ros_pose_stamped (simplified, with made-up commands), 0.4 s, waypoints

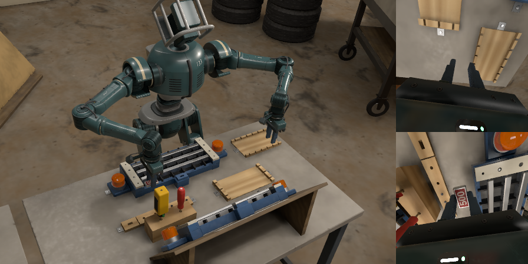R 443 -337 114, 0 -1 -100, -100 0 0, 27. L 459 262 131, 0 0 -100, -99 10 0, 30. Base. Camera 1508 -858 1296, -65 44 -61, 52 85 7
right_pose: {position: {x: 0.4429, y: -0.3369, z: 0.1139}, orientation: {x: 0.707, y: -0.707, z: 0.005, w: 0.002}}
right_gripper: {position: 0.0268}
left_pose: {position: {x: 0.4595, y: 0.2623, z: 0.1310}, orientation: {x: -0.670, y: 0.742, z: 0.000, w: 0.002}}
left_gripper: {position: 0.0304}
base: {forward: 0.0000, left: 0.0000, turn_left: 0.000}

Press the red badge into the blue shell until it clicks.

right_pose: {position: {x: 0.4178, y: -0.2185, z: 0.1115}, orientation: {x: 0.707, y: -0.708, z: 0.000, w: 0.001}}
right_gripper: {position: 0.0000}
left_pose: {position: {x: 0.4596, y: 0.2624, z: 0.1310}, orientation: {x: -0.670, y: 0.742, z: 0.000, w: 0.002}}
base: {forward: 0.0000, left: 0.0001, turn_left: 0.000}
